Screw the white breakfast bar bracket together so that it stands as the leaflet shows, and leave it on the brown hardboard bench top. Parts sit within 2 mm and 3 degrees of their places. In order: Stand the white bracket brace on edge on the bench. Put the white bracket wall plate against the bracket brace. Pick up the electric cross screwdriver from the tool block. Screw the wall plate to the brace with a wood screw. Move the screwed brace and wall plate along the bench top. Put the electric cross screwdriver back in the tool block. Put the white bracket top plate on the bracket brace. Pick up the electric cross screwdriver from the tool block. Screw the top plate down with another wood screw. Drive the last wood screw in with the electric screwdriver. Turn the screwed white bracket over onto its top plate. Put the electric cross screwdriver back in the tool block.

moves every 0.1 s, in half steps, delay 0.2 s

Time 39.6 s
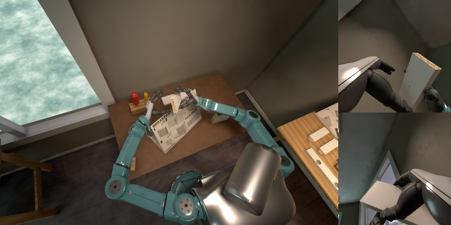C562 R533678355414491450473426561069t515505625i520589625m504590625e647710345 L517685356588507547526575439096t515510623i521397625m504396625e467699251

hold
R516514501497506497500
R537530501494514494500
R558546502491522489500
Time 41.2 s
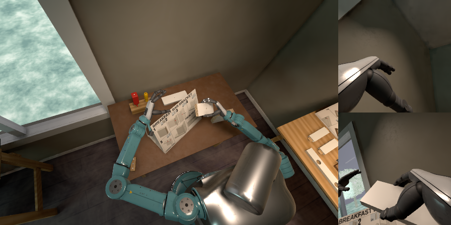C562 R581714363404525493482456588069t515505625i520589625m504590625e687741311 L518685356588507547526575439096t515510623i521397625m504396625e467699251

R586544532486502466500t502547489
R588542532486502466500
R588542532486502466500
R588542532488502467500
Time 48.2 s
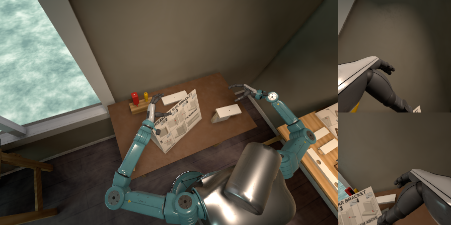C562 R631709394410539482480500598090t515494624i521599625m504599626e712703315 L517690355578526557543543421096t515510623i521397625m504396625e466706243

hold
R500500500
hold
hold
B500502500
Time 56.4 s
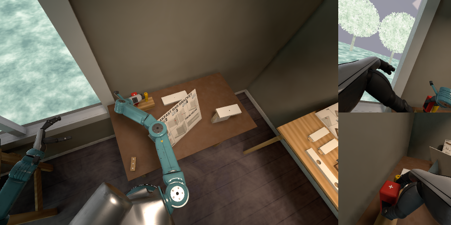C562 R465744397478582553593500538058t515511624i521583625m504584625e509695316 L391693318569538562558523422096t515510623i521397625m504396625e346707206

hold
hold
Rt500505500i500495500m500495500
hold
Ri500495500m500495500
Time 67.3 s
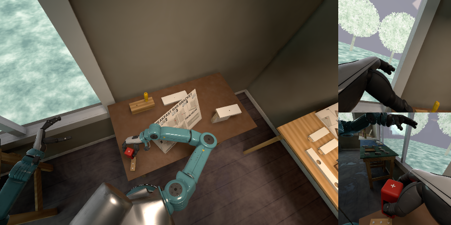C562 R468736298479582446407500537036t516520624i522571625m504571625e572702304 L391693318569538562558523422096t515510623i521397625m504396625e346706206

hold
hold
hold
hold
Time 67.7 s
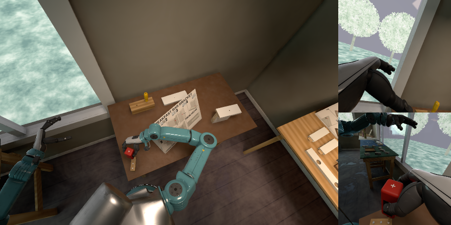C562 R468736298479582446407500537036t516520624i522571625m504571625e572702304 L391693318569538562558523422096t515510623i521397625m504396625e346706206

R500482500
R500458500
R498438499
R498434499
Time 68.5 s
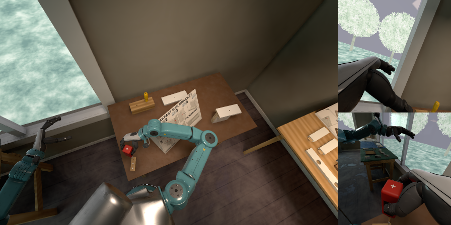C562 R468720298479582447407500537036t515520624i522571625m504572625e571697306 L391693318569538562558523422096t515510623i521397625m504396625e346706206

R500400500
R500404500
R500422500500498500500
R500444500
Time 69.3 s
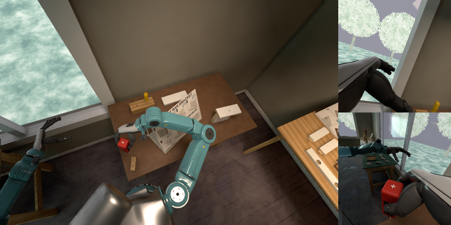C562 R468690298480582446407500536036t515520624i522571625m504572625e565685311 L391693318569538562558523422096t515510623i521397625m504396625e346706206

hold
B500499500
B500495500
B499490499
B499484499
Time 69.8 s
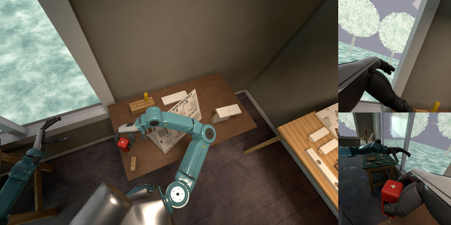C562 R468690299480582446407500536036t515520624i522571625m504572625e565685311 L391693318569538562558523422096t515510623i521397625m504396625e347706206

Rt504533489 B499479499
B499474499
B498469498
B498464498
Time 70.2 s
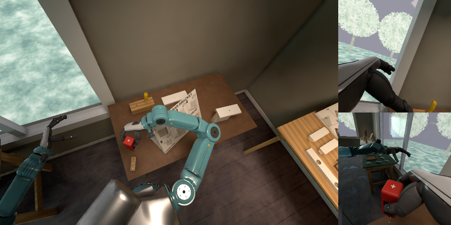C562 R476690301480582447407500536036t515520624i522571625m504572625e571685313 L399693321569538562557523421096t515510623i521397625m504396625e353706208

B498460497
B498456497
B497452497
B497448497
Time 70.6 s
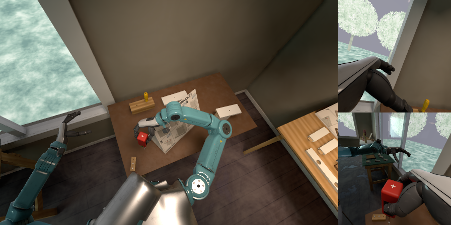C562 R494690308479582447407500537036t515520624i522571625m504572625e592685319 L418693329570538561557523421096t515510623i521397625m504396625e372706217

R503498499 B497444497
B497441497
B497438496
Rt505533489 B496435496
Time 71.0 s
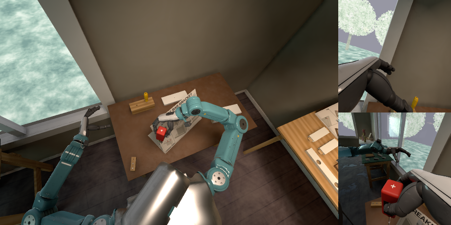C562 R519690316479582447407500538036t515520624i522571625m504572625e616685327 L442693338570538560556523420096t515510623i521397625m504396625e395706226

B496433496
B496431496
B496430496
B496429496
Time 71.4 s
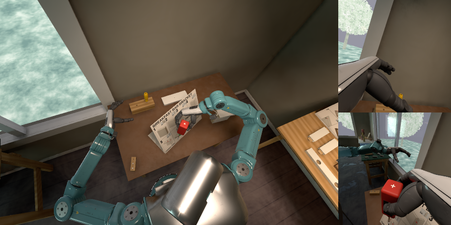C562 R548690326478582447408500539036t516520624i522571625m504571625e645685335 L472693348571538559555523420096t515510623i521397625m504396625e424706237

B496428496
B496427496
B496427496
B496427495
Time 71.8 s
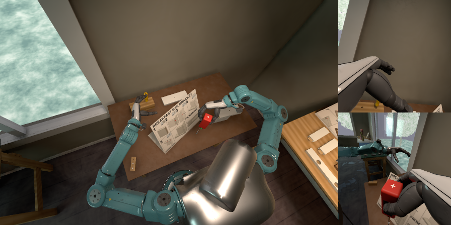C562 R580690336477582447408500540036t516520624i522571625m504571625e677685344 L504693359572538559554523419096t515510623i521397625m504396625e454706249

B496428495
B496430496
B496432496
B497433496
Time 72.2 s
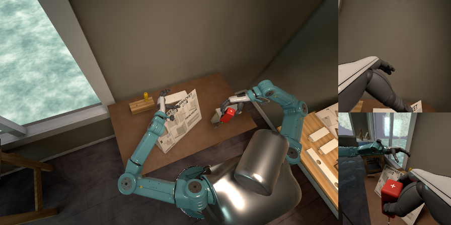C562 R608690344476582448409500541036t516520624i522571625m504571625e702685350 L533693369572538558553523418096t515510623i521397625m504396625e478706257

B497435496
B497438497
B496441497
B497444497
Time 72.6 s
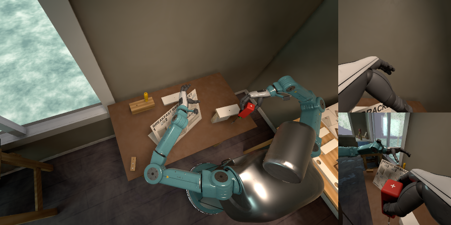C562 R638691353476582448410500543036t516520624i522571625m504571625e732685358 L563693378573538557552523418096t515510623i521397625m504396625e507706268

B497447497
B497451497
B497456497
B498460497
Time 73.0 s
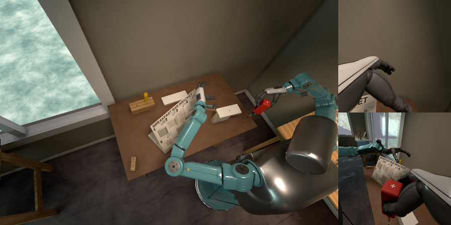C562 R665691360475582448410500543036t516520624i522571625m504571625e762685365 L590693386574538556551523417096t515510623i521397625m504396625e536706278

B499465498
B499469498
B498474498
B498479499
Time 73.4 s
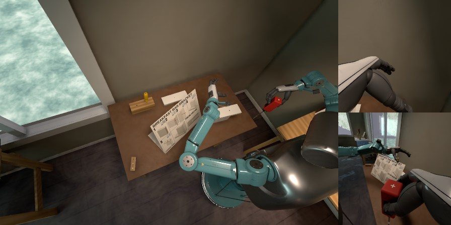C562 R681691365475582448410500544036t516520624i522571625m504571625e779685369 L606693391574538556550523417096t515510623i521397625m504396625e552706283

B499484500
B500490500
B500495499
hold
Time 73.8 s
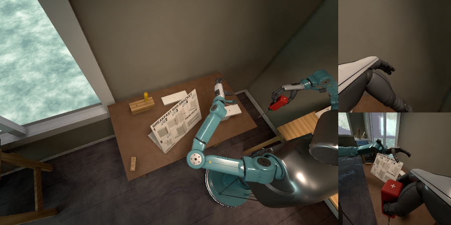C562 R688690366475582449410500544036t516520624i522571625m504571625e785685370 L613693393574538555550523417096t515510623i521397625m504396625e558706285

hold
hold
hold
hold
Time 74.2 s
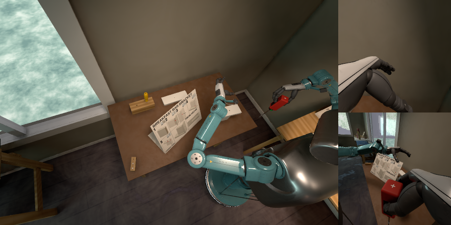C562 R689690366475582449410500544036t516520624i522571625m504571625e786685370 L614693393574538555550523417096t515510623i521397625m504396625e559706285

R497498501 L499504497
R479498506 L496522492501502498500
R454498513500502500500 L492544485501504496500
R429496519500504500500 L484572476502506494500
R411494524500506500500 L482590469502508492500
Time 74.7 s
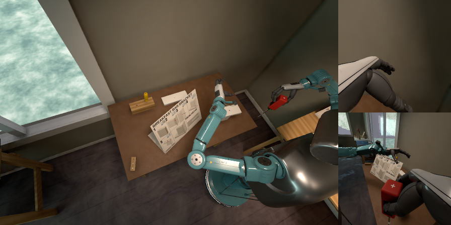C562 R686690367475582449410500545036t516520624i522571625m504571625e785685371 L614696392575537555549523416096t515510623i521397625m504396625e559707284

R401494527502506501500 L482600465501508490500
R400498529 L482602465501508490500
R400498531502504501500 L482602465503508490500
R399498533500506500500e407482515 L482602465503508490500
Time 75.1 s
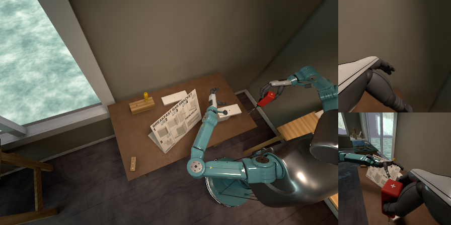C562 R667690373473582449412501547036t516520624i522571625m504571625e769684379 L610715386580532551546521414096t515510623i521397625m504396625e559709274

R403500534e412480508 L484602465501510492500
R411502530502504501500 L488602467499510491500
R438512522 L498604474492512493500
R467522512 L509606480487514496500
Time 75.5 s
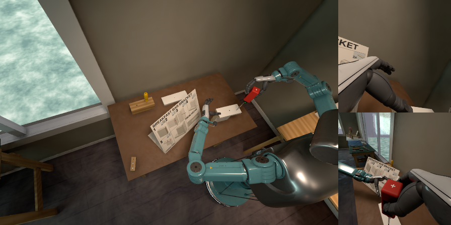C562 R644690381473582450413501550036t516520624i522571625m504571625e745680382 L606739378586525545542519411096t515510623i521397625m504396625e558708270

R489518507 L520598490481516500500
R499506502 L527592496476516503500
L521574498479512502500
L515552499485508501500
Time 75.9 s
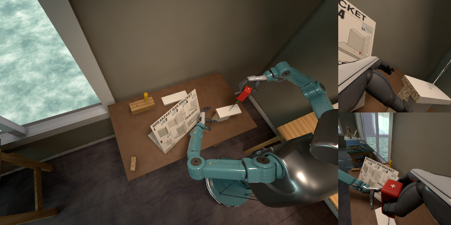C562 R640694383472582451414501550036t516520624i522571625m504571625e741681382 L609758374590528534533509406096t515510623i521397625m504396625e560712275

L509528499491504501500
hold
hold
hold
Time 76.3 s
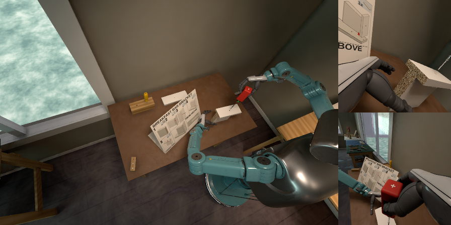C562 R640694383472582451414500550036t516520624i522571625m504571625e742681382 L612768374591531527528500404096t515510623i521397625m504396625e561714281

R501508498 L517504505t500491501i500506500m500505500
R501518496 L534512511t500485501i500512500m500511500
R501514496 L544516514t500486501i500512500m500512500
L544514514t500489500i500511500m500512500
L541512511t500488500i500512500m500512500
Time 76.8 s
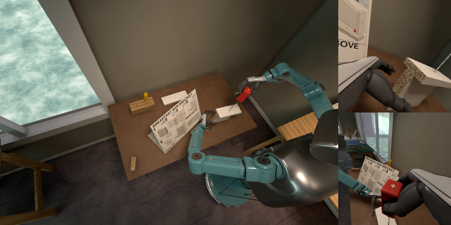C562 R640696382472582451414501550036t516520624i522571625m504571625e742682383 L615769375591531527528500404084t515502625i521404626m504401625e562716282

R500498500t502533489i498478493m501488496 L533512508t500489500i500512500m500512500
L519506506t500496500i500505500m500510500
Lt500498500i500504500m500505500
Lt500501500i500501500m500500499
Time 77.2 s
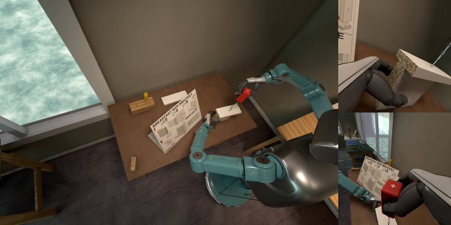C562 R640696382472582451414500550036t516520624i521571625m504571625e742683383 L624772377591531527528500404054t515487625i521419625m504417625e565721284

Lt501489498i500508499m500503499
Lt500499500i500501500m500501500
R500500500 Lt500492499i500506499m500503500
R500506500 Lt499503500i500497500m500500501
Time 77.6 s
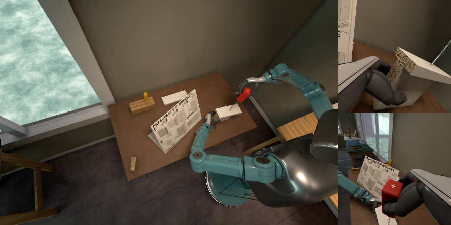C562 R640696382472582451414500550036t515520624i520571625m505571625e742683383 L624772377591531527528500404042t516481624i521425625m504423625e566722285

R501510498 Li500498500
R501510498
R500508500
hold
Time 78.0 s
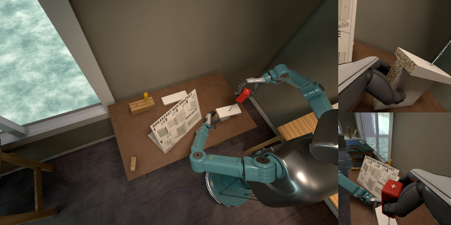C562 R640698382472582451414500550036t515520624i520571625m505571625e742684383 L624772377591531527528500404043t515481624i521424625m504423625e566722284

hold
hold
R502502501
R502508501
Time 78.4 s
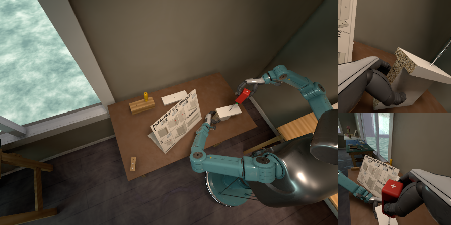C562 R640699382472582451414501550036t515520624i520571625m505571625e743684383 L624772377591531527528500404045t515483624i521424625m504423626e566722284

R500512500
R500510500
R500506500
R500504500
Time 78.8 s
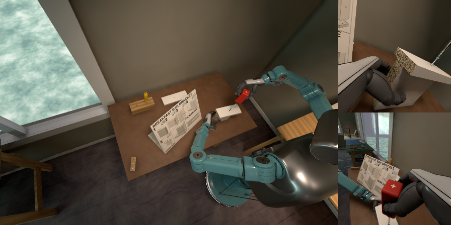C562 R640701382472582451414500550036t515520624i520571625m505571625e743686383 L624772377591531527528500404045t515483624i521424625m504423626e566722285

R500504500
R500506500
hold
hold
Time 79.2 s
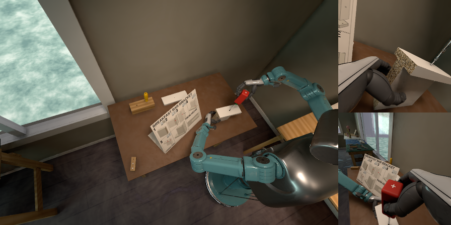C562 R640702382472582451414500550036t515520624i520571625m505571625e743686383 L624772377591531527528500404045t515483624i521424625m504423626e566722285

R502504501
R502506501
R500510500
R500512500
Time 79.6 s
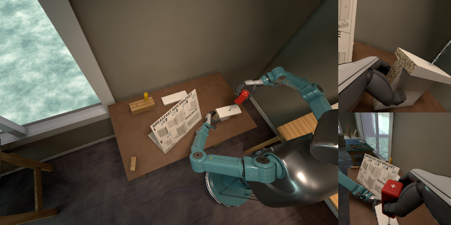C562 R640703382471582451414500550036t516520624i520571625m505571625e743687383 L624772377591531527528500404045t515483624i521424625m504423626e566722285

R500514500
hold
R500514500
R500516500
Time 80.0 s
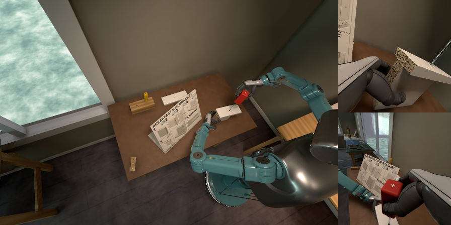C562 R640703382471582451414500550036t516520624i520571625m505571625e743687383 L624772377591531527528500404045t515483624i521424625m504423626e566722285

hold
hold
R500516500
hold
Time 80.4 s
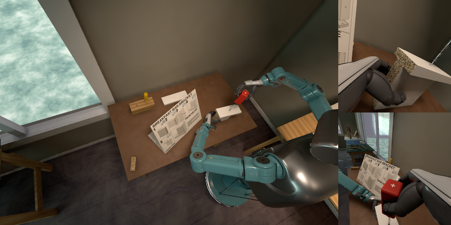C562 R640703382471582451413499550036t516520624i520571625m505571625e743687383 L624772377591531527528500404045t515483624i521424625m504423626e566722285

hold
hold
hold
Lm500501499
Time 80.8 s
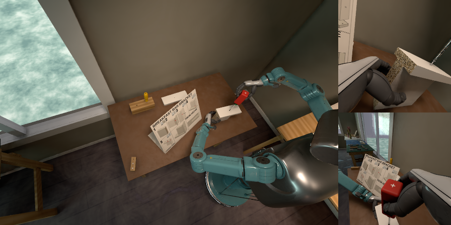C562 R640703382471582451413500550036t516520624i520571625m505571625e743687383 L624772377591531527528500404045t515483624i521424625m504423626e566722285

R500518500t503542484i500473491m500485495 Lt500495500i500504500m500506499
R500520500t503543482i500472490m500484495 Lm500505500
Rt503544482i499471490 Li500504500m500504500
R501520503 Lt500497500i500504500m500504500
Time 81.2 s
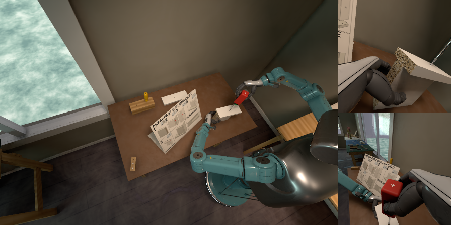C562 R640704382471582451413499550036t516521624i521571625m505571625e743688383 L624772377591531527528500404040t515481624i521425625m504426625e566722285

Lt500497500i500504500m500505500
Li500504500
R500520500 Lt500497500i500504500m500499500
R500520500 Lt500497500i500501500m500499500
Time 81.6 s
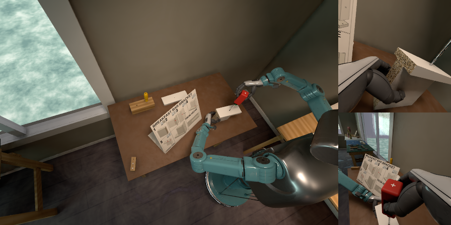C562 R640704382471582451413499550035t516521624i520571625m505572625e744688383 L624772377591531527528500404032t515477624i521430625m504431625e566722285

R500522500 Lt501494499i500504499m500503499
Lt502478494i499515496m500510498
Lt504464485i499525491m501515495
R500522500 Lt505460482i499528489m501515494
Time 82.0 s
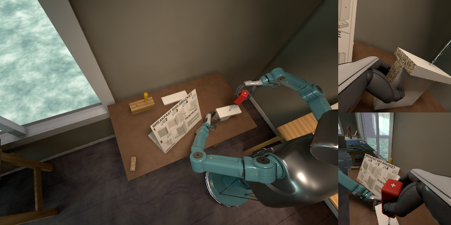C562 R640704382471582451413499550035t516521624i520571625m505572625e744688383 L624772377591531527528500404029t515475624i521432625m504431625e566722285

Lt505459481i499528488m501516493
R500522500
hold
R502522501 Lm499516494
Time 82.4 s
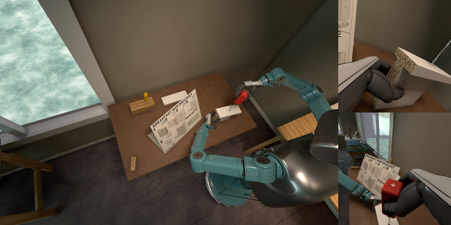C562 R640704382471582451413499550035t516521624i520571625m505572625e744688383 L624772377591532527528500404026t516473624i525433625m505433625e566722284

hold
R500524500
hold
hold
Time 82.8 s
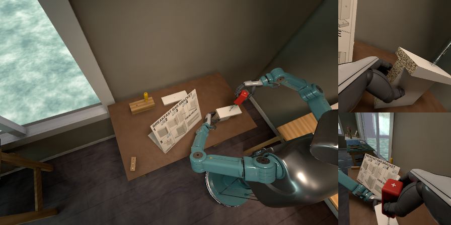C562 R640705382471582451413499550035t516521624i520571625m505572626e744688383 L624772377591532527528499404025t516474624i527434625m504433625e566721285

R502524501
hold
R502524501
Lt505458480i492528488
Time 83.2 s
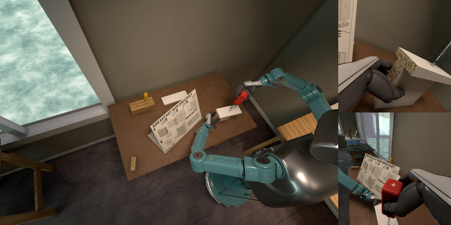C562 R640705382471582451413499550035t516521624i520571625m505572626e744688383 L624772377591532527528499404025t516474624i527434625m504433625e566721285

R500524500
hold
R500524500
hold
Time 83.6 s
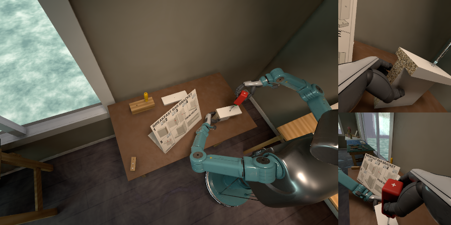C562 R640705382471582451413499550035t516522624i520572625m505572626e744688383 L624772377591532526528499404025t516474624i528435625m504433625e566721285

L499500502502500501500
Lt507458479i492528487
hold
hold
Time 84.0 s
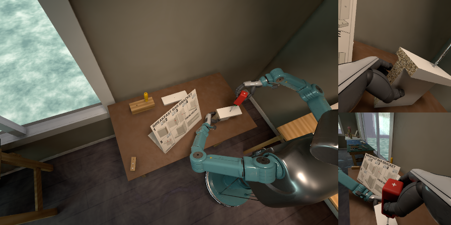C562 R640705382471582450413500550035t516522624i520572626m505572626e744688383 L624772377591532526528500404025t515474624i528435625m504433625e566721285

Lt509459481i499528488m502517493
R502522501
hold
R502524501
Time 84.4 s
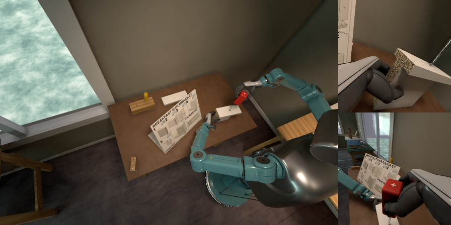C562 R640705382471582451413499550035t515522624i520572626m505573626e744689383 L624772378591532526528501404025t515473624i522433625m504433626e566722285

L501500498t506459480i496529487
hold
R500524500
hold
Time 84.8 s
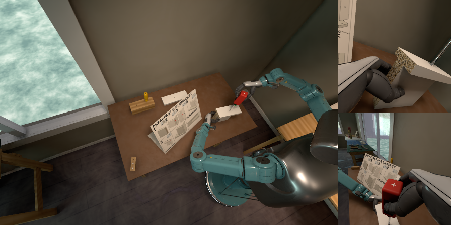C562 R640706382471582451413499549035t515522624i520572626m505573626e744689383 L624772378591532527528500404025t516473624i524433625m505433626e566722285

R500526500
Lt507459480i494530486
R502526501
hold
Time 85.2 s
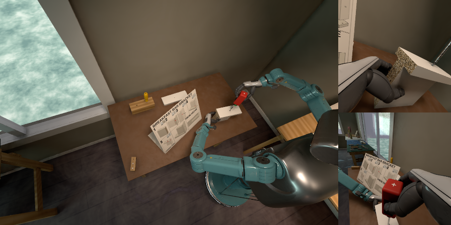C562 R640706382471582450413499549035t515522624i520572626m505573626e744689383 L624772377591532527528500404025t516474624i526434625m506433626e566722285

R502526501 Li499529488
hold
Li501528489
R500526500
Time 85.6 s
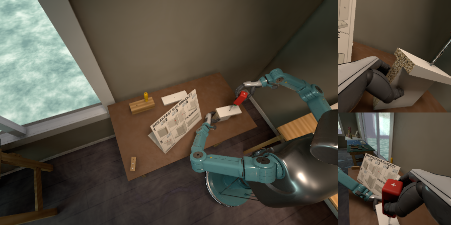C562 R640706382471582451413499549035t515522624i520572626m505573626e744689383 L625772378591531527528501404025t514473624i517433625m505433626e566722285

hold
hold
hold
Lt507460481i499529488
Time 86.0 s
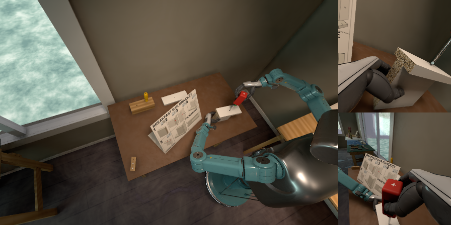C562 R640706382471582450413499549035t515522624i520572626m505573626e744689383 L624772378591532527528501404025t516473624i521433625m505432626e566722285

R502524501
hold
hold
Li503528489
